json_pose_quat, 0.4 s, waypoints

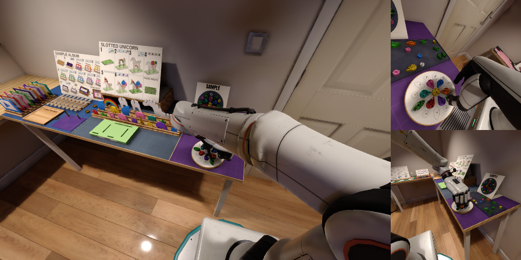R 413 176 65, 0 1 -100, 40 -92 -1, 25, tips 21 34 176, 22 98 178, 8 62 106, -14 57 94, -31 55 84. Camera 18 177 611, 68 17 -71, 25 -97 0
{"arm": {"position": [0.413, 0.176, 0.065], "rotation": [0.005, -0.979, -0.204, -0.002], "gripper": 0.025, "thumb": [0.021, 0.034, 0.176], "index": [0.022, 0.098, 0.178], "middle": [0.008, 0.062, 0.106], "ring": [-0.014, 0.057, 0.094], "little": [-0.031, 0.055, 0.084]}}

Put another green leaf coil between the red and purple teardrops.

{"arm": {"position": [0.557, 0.103, 0.057], "rotation": [0.000, -1.000, -0.002, -0.001], "thumb": [0.021, 0.033, 0.176], "index": [0.021, 0.099, 0.178], "middle": [0.009, 0.062, 0.105], "little": [-0.030, 0.055, 0.084]}}
